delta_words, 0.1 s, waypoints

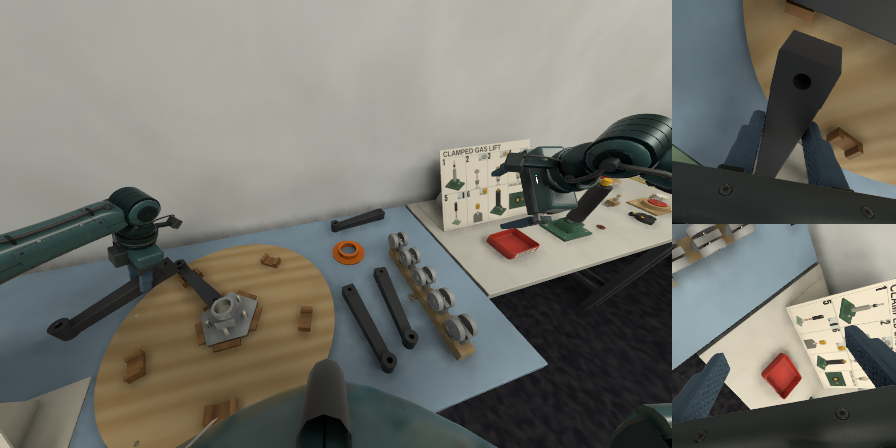R 366 271 411, -2 78 62, -3 -62 78, 110. L -466 446 324, -36 92 -16, 80 21 -57, 36. Base. Camera 579, 0 64 77, 100 0 0

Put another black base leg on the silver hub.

R right 0 tipaway 0 L right 35 down 9 near 33 tipnear 2 cw 7 tipright 2 close 8 B500500500
